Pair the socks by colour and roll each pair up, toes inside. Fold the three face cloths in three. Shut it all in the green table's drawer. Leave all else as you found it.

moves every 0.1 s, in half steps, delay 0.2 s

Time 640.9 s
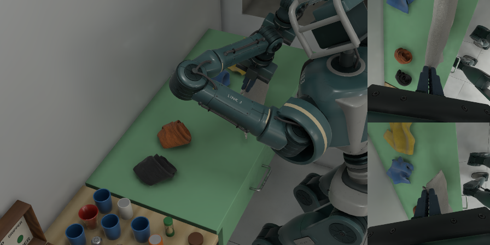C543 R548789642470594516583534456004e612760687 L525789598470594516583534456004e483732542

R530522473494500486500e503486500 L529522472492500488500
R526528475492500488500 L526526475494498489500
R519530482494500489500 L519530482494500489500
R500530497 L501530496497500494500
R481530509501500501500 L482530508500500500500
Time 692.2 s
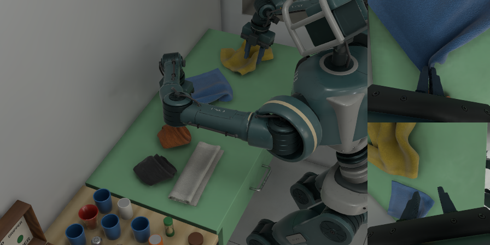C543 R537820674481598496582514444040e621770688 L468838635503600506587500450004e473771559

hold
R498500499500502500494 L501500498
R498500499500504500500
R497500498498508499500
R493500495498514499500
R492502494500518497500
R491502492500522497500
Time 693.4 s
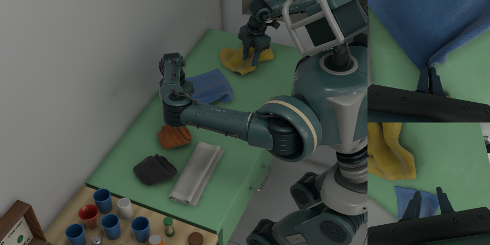C543 R533821671483599500564511424034e616770688 L468838635503600506587500450004e473771559

R485504487501536496500e466498496
R485506487498534496500
R485506487498536496500
R485508487500536497500
R485508487500536497500
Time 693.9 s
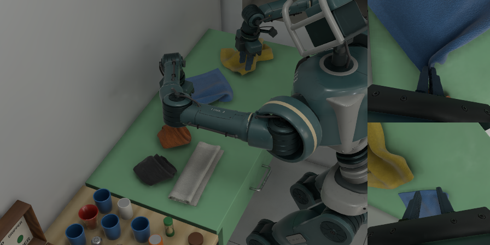C543 R529822668488599504536509407034e608769687 L468838635503600506587500450004e473771558

R485508487500536497500
R485508487500536497500
R483508486497534498500
R483508486497536498500
R483510486497536498500
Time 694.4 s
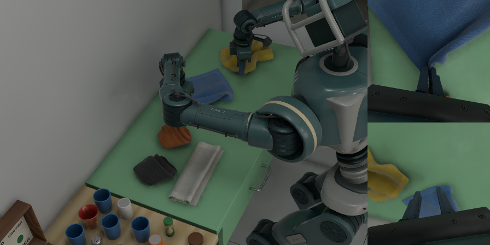C543 R525824665493599507502507400034e600770686 L468838635503600506587500450004e473771558

R481510485496534499500
R481512485496536499500
R483512486497536498500
R481514485497534498500
R481514485496536499500
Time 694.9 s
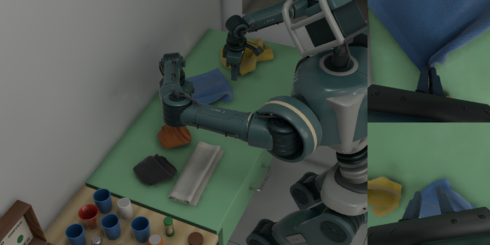C543 R520827661496600505469503405034e593772683 L468838635503600506587500450004e473771558

R483514486496534499500
R483514486498532499500
R485514487498530499500
R486512488497524500500
R490508490497520500500
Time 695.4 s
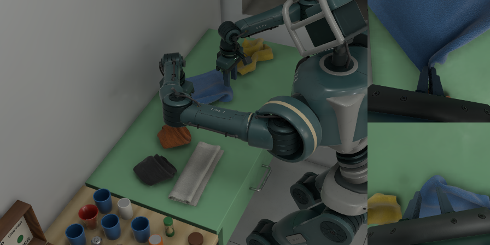C543 R515831657499600502440501420034e586774680 L468838635503600506587500450004e473771558

R493506493498516499500
R493506495498510499500
hold
R498500499500502500500
R500500500
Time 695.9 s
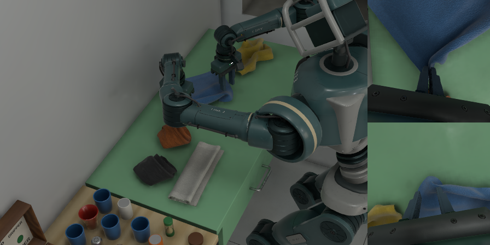C543 R512833654500600500426500432034e583776679 L468838635503600506587500450004e473771558

hold
hold
R500500503500496500506
R499498504500492500500
R499496509500486500500
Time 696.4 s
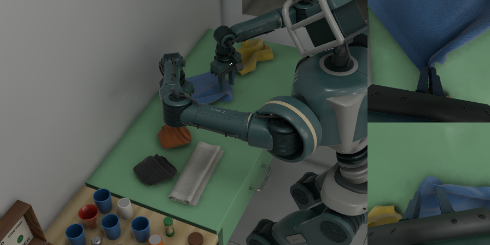C543 R512833654500600500426500433034e583776679 L468838635503600506587500450004e473771558

R497496515500480500500
R498496520500474500500
R497496525500468500500
R496498527500464500500
R494498525500464500500
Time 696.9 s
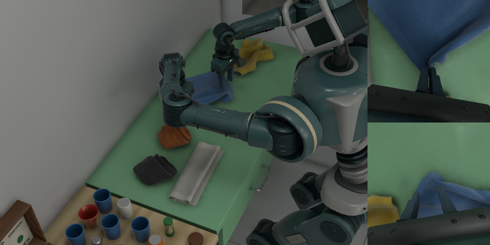C543 R512832658500600500440500420040e584776679 L468838635503600506587500450004e473771558

R496498524500464500500
R497500525500464500500
R496502527500464500500
R496502527500464500500
R496502524500464500500
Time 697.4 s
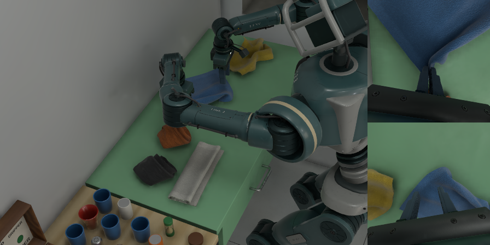C543 R511832665500600500470500404040e584775679 L468838635503600506587500450004e473771558

R496504527500464500500
R496508527500464500500
R496512524500464500500
R496514524500464500500
R496516524500466500500
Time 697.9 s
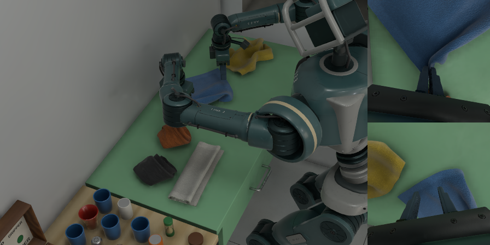C543 R509833672500600500504500400040e584775679 L468838635503600506587500450004e473771558

R495514521500470500500
R497512518500476500500
R499508512500484500500
R500504507500490500500
hold
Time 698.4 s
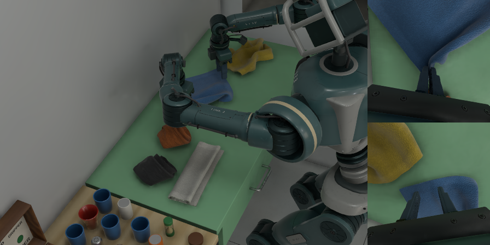C543 R508837678500600500532500405040e583776679 L468838635503600506587500450004e473771558

hold
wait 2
R501510498
R502520497
R502524494
R501522496
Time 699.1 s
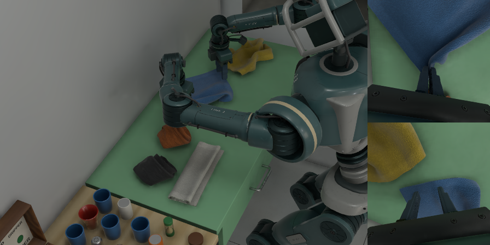C543 R508839678500600500535500406040e583777679 L468838635503600506587500450004e473771558

hold
R500504500
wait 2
R500506500
R500512500
R500514500
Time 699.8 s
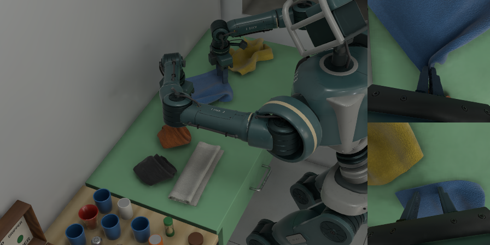C543 R509843677500600500534500406040e583779678 L468838635503600506587500450004e473771558

R500512500
R500508500
hold
hold
R501504498500500500497
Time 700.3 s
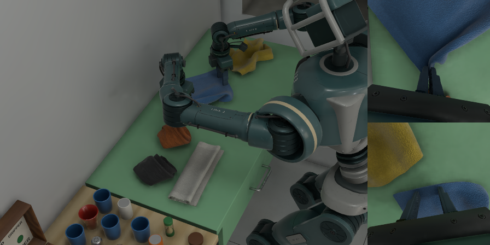C543 R509845677500600500534500406041e583780678 L468838635503600506587500450004e473771558

R500504500500500500497
R500506500500500500497
R500506500500500500497
R500504500500500500497
R502504501500500500497
R503504500500500500497
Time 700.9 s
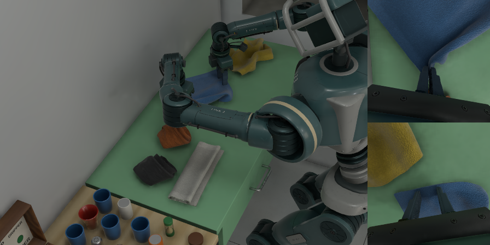C543 R508845677500600500534500406035e583780678 L468838635503600506587500450004e473771558

R503506500500500500497
R500506500500500500497
R502504501501500498497
R502504501501500498497
R502506501498500499497
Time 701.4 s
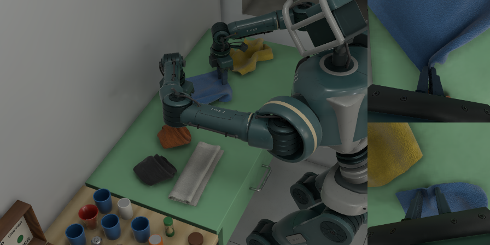C543 R509845677499600500534500406028e583780678 L468838635503600506587500450004e473771558

R500506500498500499497
R500504500500500500497
R500504500500500500497
R502506501500500500497
R502506501500500500497
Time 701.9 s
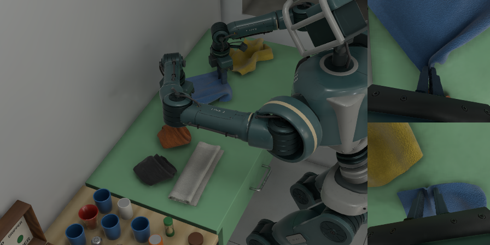C543 R508845677500600500535500406022e583780678 L468838635503600506587500450004e473771558

R503504500500500500497
R503504500501500498497
R502506501501500498497
R502506501498500499497
R502504501498500499497
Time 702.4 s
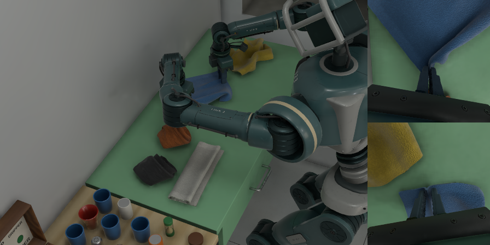C543 R509845677500600500535500406015e583780678 L468838635503600506587500450004e473771558

R502504501500500500497
hold
R500506500500500500497
hold
hold
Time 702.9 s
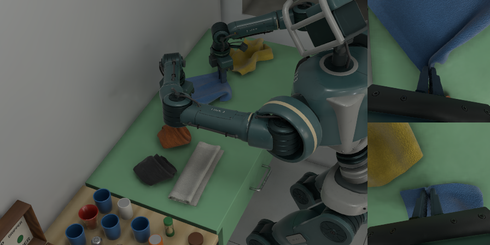C543 R509845677499600500535500406009e583780678 L468838635503600506587500450004e473771558

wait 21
R502504501501500498490
hold
hold
hold
hold
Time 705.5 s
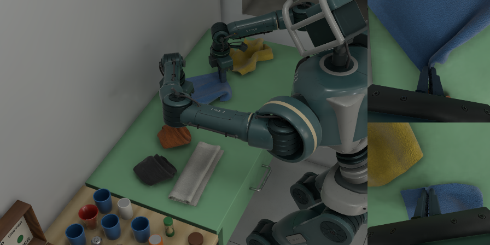C543 R509845677500600501535501406004e583780678 L468838635503600506587500450004e473771558

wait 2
R503502500 L499502502500502500500
R503498500498498499500 L500502500500504500500
R503494500498496499500 L503502500500506500500
R504492498500494500500 L503504500497508500500
R504490498500492500500 L506504499497510500500
R506494499500492500500 L508504496499512502500
R505496496500492500500 L509504494499514502500
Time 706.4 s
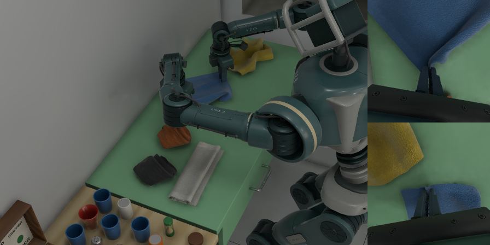C543 R509844677500600500538500407004e584780679 L469839635503600505584500446004e473771559

R506500495500492500500 L510504492497514500500
R508500496500490500500 L513504492496514502500
R508500496500490500500e505494503 L517504490498512503500
R508500496500490500500e505494503 L521504488499510502500
R508500496500490500500e509498504 L526504484497510500500
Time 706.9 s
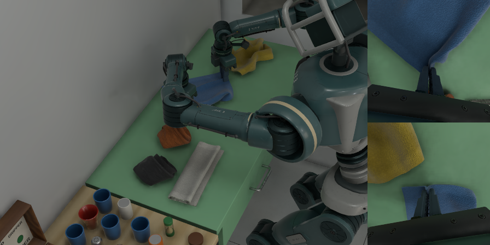C543 R511843676500600500545500411004e585779680 L471840634502600503577500436004e473771559

R509500497500490500500e511496505 L529504479497510500500
R508498496500490500500 L532502478499510502500
R508498496500490500500 L533504477499510502500e494488488
R508500496498492499500 L534504480497508500500e497490491
R508500496498492499500 L531502483498506499500
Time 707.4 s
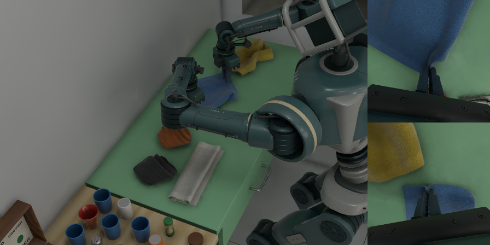C543 R513843675500600500553500415004e587778681 L479841629501600501571500429004e471770555

R508500496500490500500 L530502485
R509502497500490500500 L531504483
R509502497500490500500 L531504483
R508502496500490500500 L530504485
R507500497500492500500 L527504485
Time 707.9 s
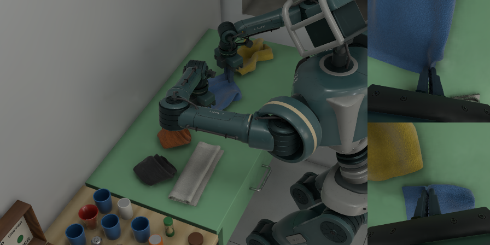C543 R515843674500600500560500420004e590778682 L487842624500600500567500426004e470769553

R507500497500492500500 L525504488
R506500499500494500500 L521502490
R506500499500496500500 L517502493
R503500500500496500500 L511502495
R501500498 L507500497
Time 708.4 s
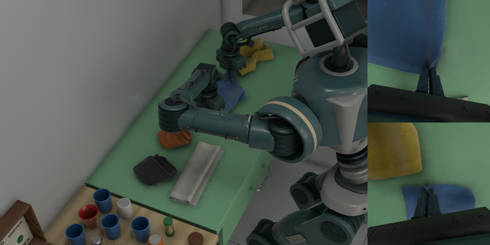C543 R517843673500600500566500425004e591778682 L495843620500600500567500426004e470770552

hold
L500500500
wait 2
L500504500
L500508500
L500508500
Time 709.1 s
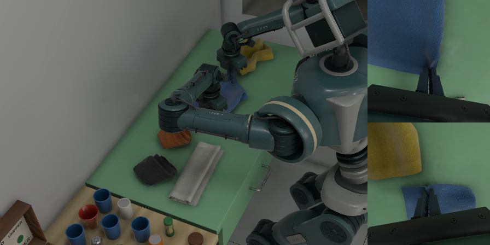C543 R518843673500600500567500426004e592778682 L496843619501600500567500426004e470770552

L500508500
hold
hold
hold
L503504495499500502536
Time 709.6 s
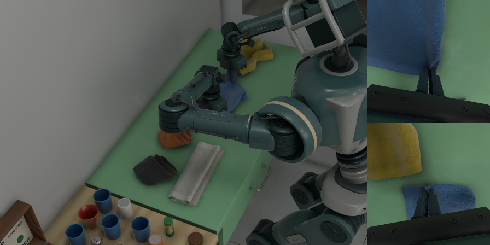C543 R518843673500600500567500426004e592778682 L496844619501600500567500426004e470770552

L506504492
L510504490
L511504488e497494493
L511504488e497494493
L507504490e497498493
L503504495e500500500
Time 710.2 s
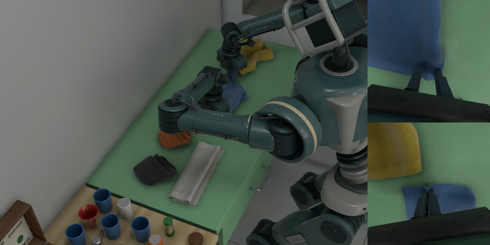C543 R518843673500600500567500426004e592778682 L498845617500600500567500426033e470770551

hold
hold
hold
L501498498
L501492498
L500484500
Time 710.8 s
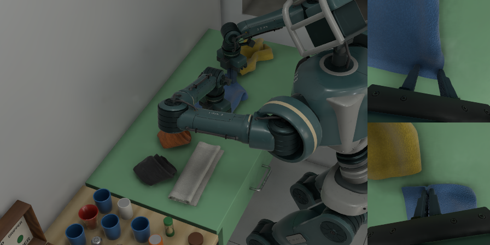C543 R518843673500600500567500426004e592778682 L499845616500600500567500426040e470769551

L497476500
L494474505
L490476510
L486480517
L480484525
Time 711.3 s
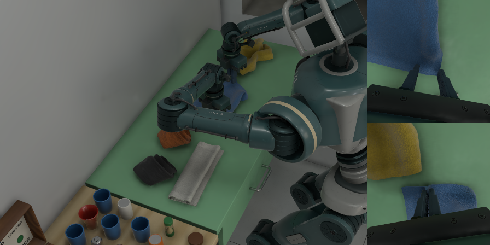C543 R518843673500600500567500426004e592778682 L499840617500600500567500426040e469767550

L476486532
L470488535
L467492538
L468496539
L469498537e512498528
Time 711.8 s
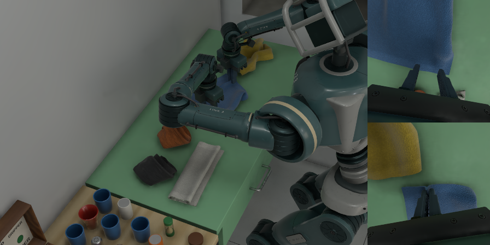C543 R518843673500600500567500426004e592778682 L493835624500600500567500426040e471766554

L472498534
L473500532
L473504532
L474504533
L476504532
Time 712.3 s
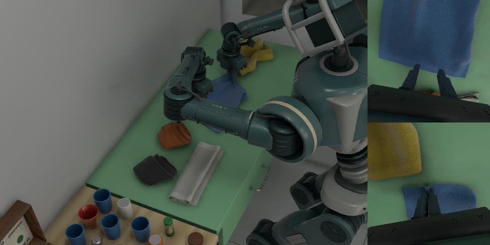C543 R518843673500600500567500426004e592778682 L484835634500600500567499426040e474767561

L479504527
L484506520
L488506514
L492504509
hold
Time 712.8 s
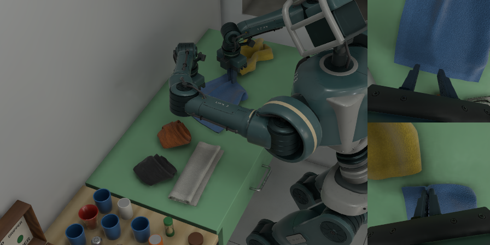C543 R518843673500600500567500426004e592778682 L478836641500600499567499426040e478769568

L499500502
hold
hold
L497510498500506500500
L495522497500510500500
L493528495500510500500
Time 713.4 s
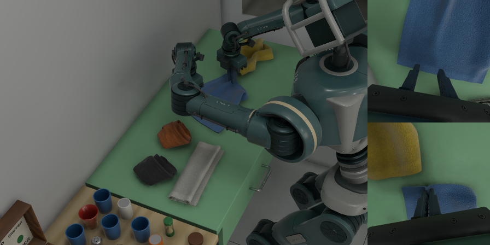C543 R518843673500600500567500426004e592778682 L477837643500600500567500426040e479770569

L493526495500508500500
L495516497500506500500
hold
hold
L500506500e501496498
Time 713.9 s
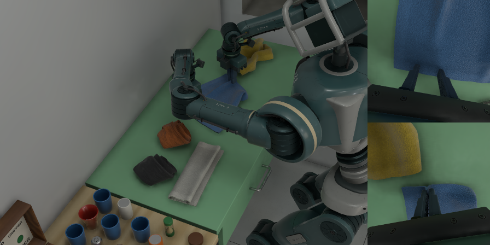C543 R518843673500600500567500426004e592778682 L476842642500600500561500421040e479773568

L500512500e502498504
L502514501
L502512501
hold
L500506500
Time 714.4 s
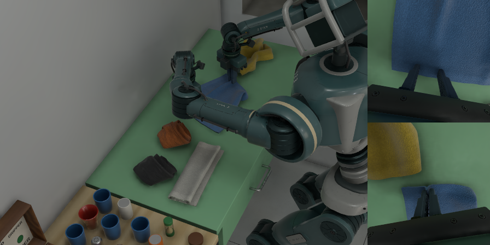C543 R518843673500600500567500426004e592778682 L476845642500600500561500421040e479773569

hold
hold
L500506500500500500497
hold
L500506500500500500497
hold
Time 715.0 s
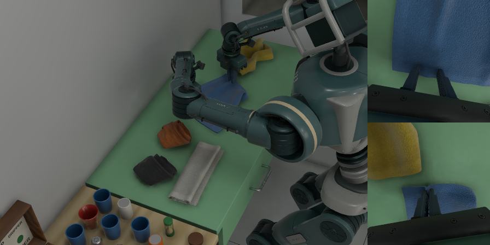C543 R518843673500600500567500426004e592778682 L476845642500600500561500421038e479774569

L501506498500500500497
hold
L501506498498500499497
hold
L500506500500500500497
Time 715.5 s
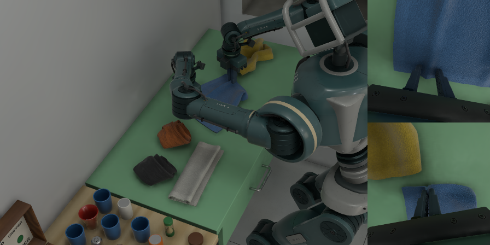C543 R518843673500600500567500426004e592778682 L476845642500600500561500421030e479773569

hold
L501506498500500500497
hold
L498506499498500499497
hold
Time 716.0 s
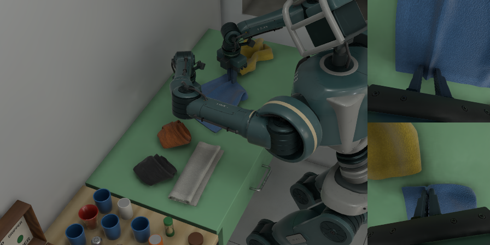C543 R518843673500600500567500426004e592778682 L476845642499600500561501421024e479774569

L501506498500498500497
hold
L501506498500500500497
hold
L498506499498500499497
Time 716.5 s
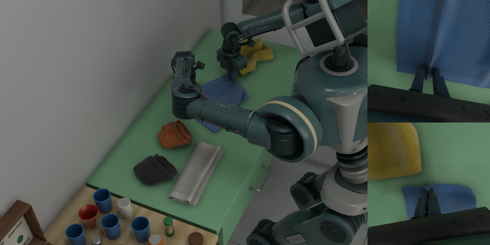C543 R518843673500600500567500426004e592778682 L476845642500600500561500421016e479774569

hold
L501506498500500500497
hold
L500506500500500500497
hold
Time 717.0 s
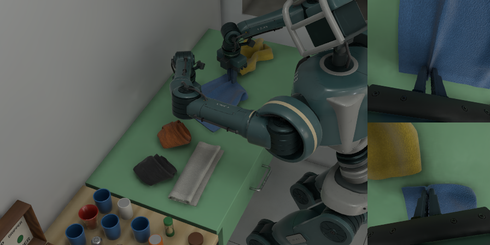C543 R518843673500600500567500426004e592778682 L476845642500600500561500421011e479774569

L501506498498500499497
hold
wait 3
L501506498500500500506
hold
hold
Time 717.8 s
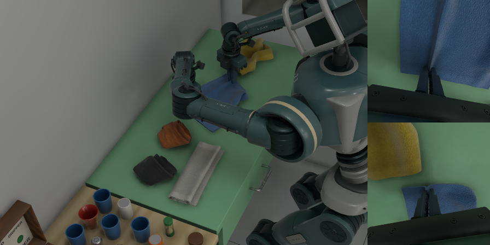C543 R518843673500600500567500426004e592778682 L476845642500600500561500421005e479774569

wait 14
L501506498498500499490
hold
L501506498500500500500
hold
hold
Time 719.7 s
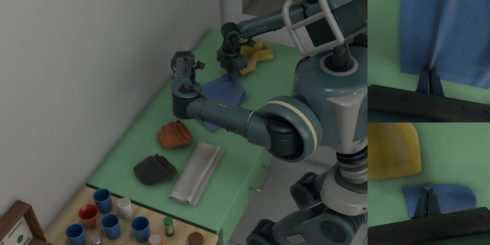C543 R518843673500600500567500426004e592778682 L476845642500600500561500421004e479774569

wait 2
R500498500 L501500498
R502492501 L501494498
R503482500500502500500 L502482497
R502474497500504500500 L503470495
R502466497500506500500 L505458493
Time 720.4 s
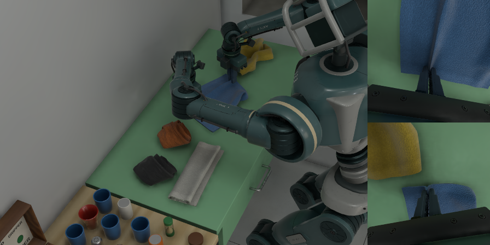C543 R518842673500600500567500426004e592777683 L476844642500600500561500421004e479773569

R505460496500506500500 L505450489
R506456495500504500500 L509448487500498500500
R507456493 L510446485500496500500
R507454493498498499500 L513448482500494500500e491462482
R507454490498494499500 L516450477498490499500
